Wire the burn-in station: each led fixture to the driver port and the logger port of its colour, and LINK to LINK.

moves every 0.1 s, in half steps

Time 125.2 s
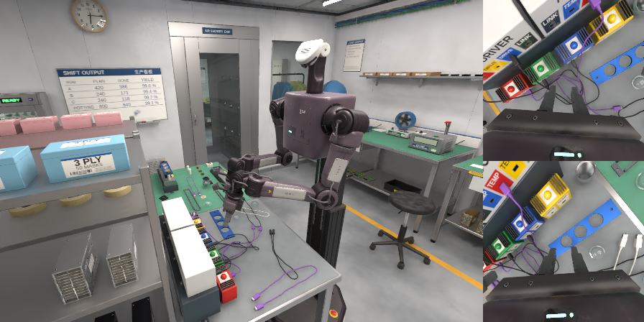C522 R481665508473595483516522596030e565624571 L486659460472596496524511596030e587623454

R516500578494536495500 L531506546494534499500
R517504577495536497500 L531506546494534499500
R517506577495538496500 L531506546493536501500
R518510575496536494500 L531506546493536501500
R516516569496532494500 L531508546493534501500
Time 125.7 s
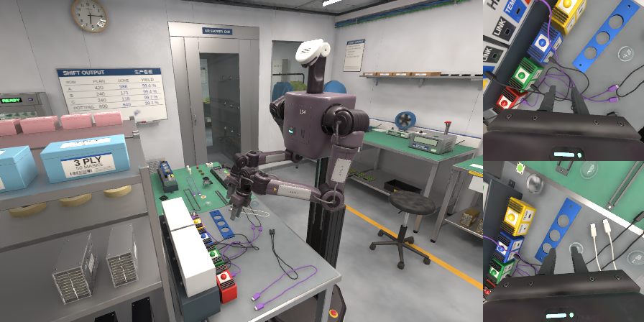C522 R485667529473595488549525584030e582620573 L494661473471596498555518582030e593624454

R513516557497526496500 L531506546495534502500
R510512536499516497500 L531506546495534502500
R506506520501510498500 L533508547493534501500
L531508548493534501500
L531510548496536500500
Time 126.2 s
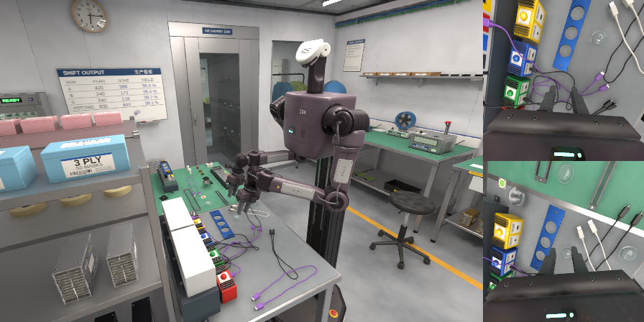C522 R487669536473596490559524577030e588618569 L503664486470595502578524558030e597624451

R502500501 L531516546496536498500
L533526547498534495500e496500505
L533534547502532490500e494502517
L532542544506532487500
L530548539510530485500
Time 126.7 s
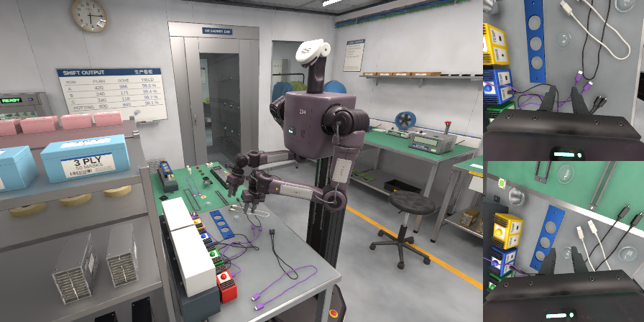C522 R487670536473596490559524577030e588618570 L511673499480597512594516530030e597624453

R503498499 L528552535513526482500
L526550530513522482500
L520540523511518485500
L513526515509512491500
L508514506504506495500
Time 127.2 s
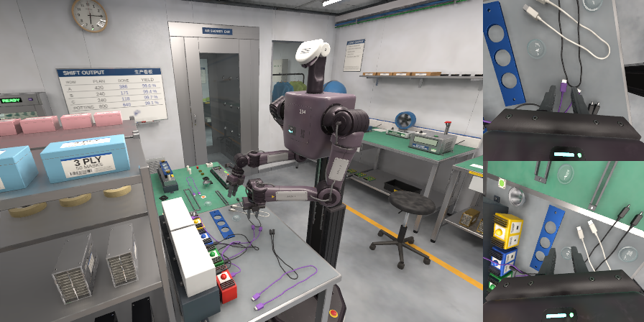C522 R487670536473596490559524577030e588618570 L516684505496597524599501514030e594624461

hold
hold
hold
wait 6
L502500496
hold
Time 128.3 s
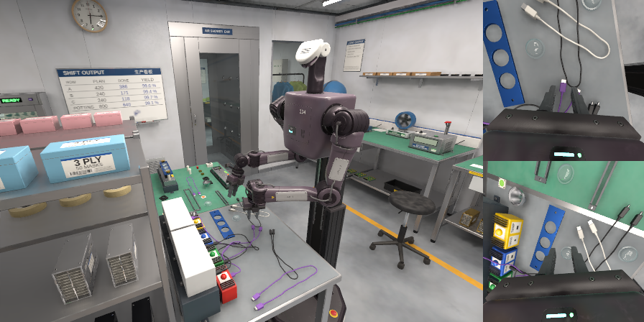C522 R487670536473596490559524577030e588618570 L516685505496597524599500513030e594624461

hold
L503500499
hold
L503500499
L502508496
L503518495500502500500
L502534492501506498500
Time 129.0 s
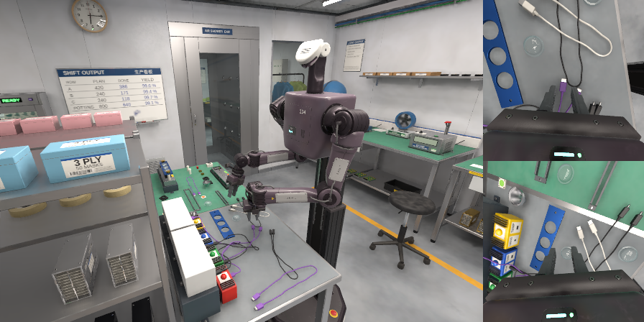C522 R487670536473596490559524577030e588618570 L516688504497597525599500512030e593624459

L502548490501506498500
L502548490500504500500
L503540495
L503530499
L503520499
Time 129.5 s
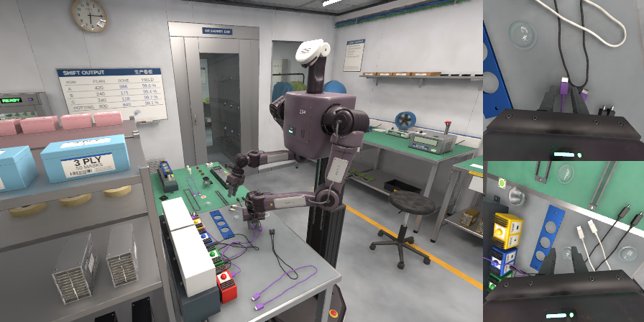C522 R487670536473596490559524577030e588618570 L516699503498597525600499509030e590623453

hold
hold
hold
L503502499500500500470
hold
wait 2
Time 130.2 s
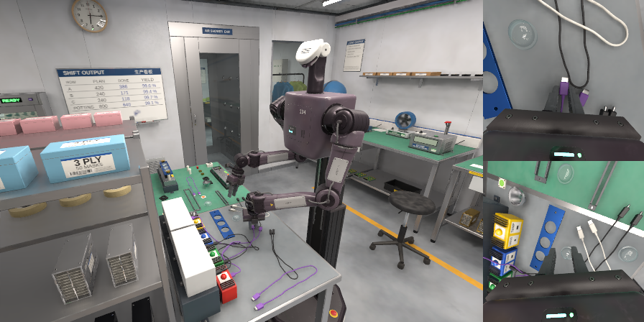C522 R487670536473596490559524577030e588618570 L516700503498597525600500509016e590623452

hold
hold
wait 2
R507496494498504499500 L504490502
R512492488496508500500 L504474502497496501500
R524488478491516500500 L503450499495494502500
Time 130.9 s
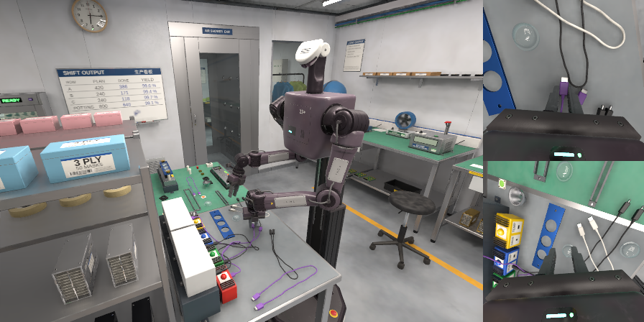C522 R488669534473596489563526573030e588617570 L516696503497597523599500511016e591623453

R533484467487524498500 L504434491492492503500
R540484462486530496500e504490537 L507434470491488505500
R541486460486532496500e498492546 L513444449488484506500
R542490458485532495500e495492539 L519468423488484507500
R543492456486532493500 L524488403488484507500
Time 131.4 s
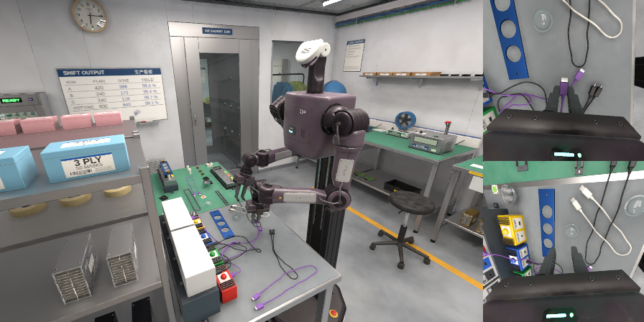C522 R499665524473595484582531548030e590615580 L519682489489599513597508524016e601625455

R543494456486532491500 L526498395488482507500
R543498456486530491500 L527500396489482508500
R543500456486530491500 L527500396489484508500
R545502457487532490500 L528500398489484508500
R544506459493532486500 L524500407491484509500
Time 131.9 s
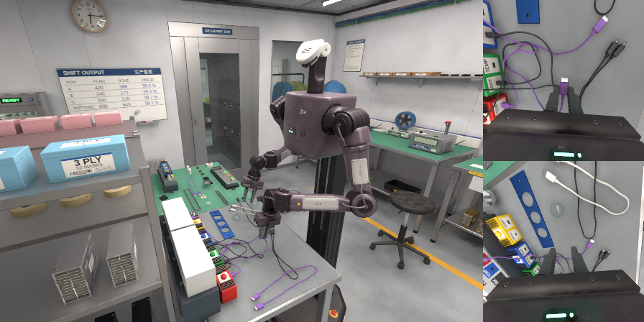C522 R511665511476595480595527516030e582615589 L526682460480598500591518538016e615621436

R543512461499532484500 L521500419491486509500
R540522468503530484500 L515500441493492506500
R539530474510528483500 L510500465496496503500
R534534481518524482500 L505498485
R528536487524520483500 L503498499499498502500
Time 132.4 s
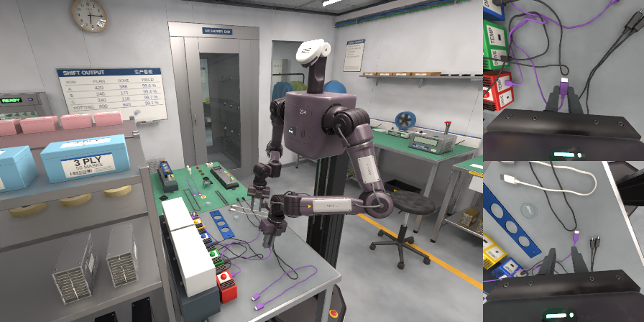C522 R521673504488599496599512492030e555620588 L529682448476597495587524543016e622615425

R525538490526516482500
R521538492528514482500 L504500502
R521536492527512484500
R519532493524512487500
R515522496515508492500
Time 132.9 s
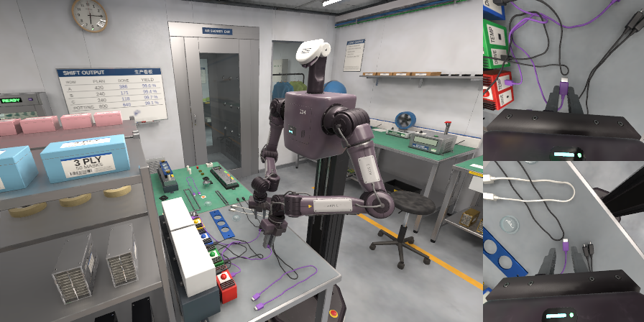C522 R526684501503598521598501480030e544623573 L529682448476597495587524543016e622614425

R509512500509504495500
R504504502505502498500
hold
hold
R501500503
hold
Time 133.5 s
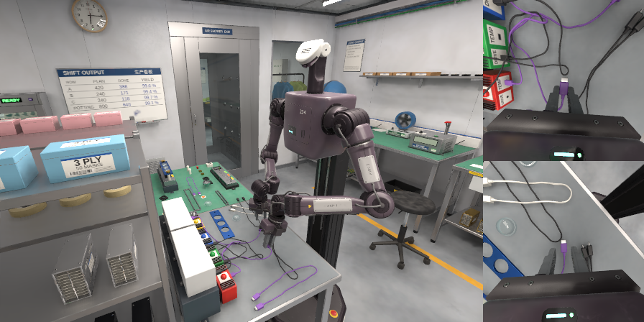C522 R527685501505597524598500479030e544623570 L529682448476597495587524543016e622614425

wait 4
R501500503 L500498504
hold
hold
L501500503
hold
